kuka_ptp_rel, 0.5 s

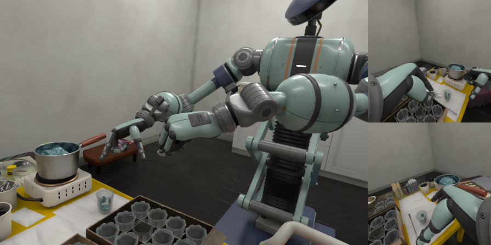R joints 21 46 -20 100 24 -53 89, 640 -353 634, 49 47 -73, 69 -72 0, 68, tips 15 -10 124, 15 103 124, 7 44 75, -10 40 66. L joints 75 1 -76 48 94 -35 10, 683 -172 717, -13 -56 -82, -84 50 -21, 0, tips 14 -37 125, 17 -54 126, 7 -45 64, -10 -42 57. Torso joints 156. Camera 1086 119 896, -83 -51 -22, -54 84 8

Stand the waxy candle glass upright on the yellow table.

R: PTP_REL {A1 -0.51, A2 -0.59, A3 0.32, A4 -0.13, A5 -2.29, A6 -0.52, A7 1.52}
R: GRIP(72.2)
L: PTP_REL {A1 5.99, A2 -0.43, A3 -5.09, A4 -2.42, A5 10.66, A6 -1.14, A7 -22.25}
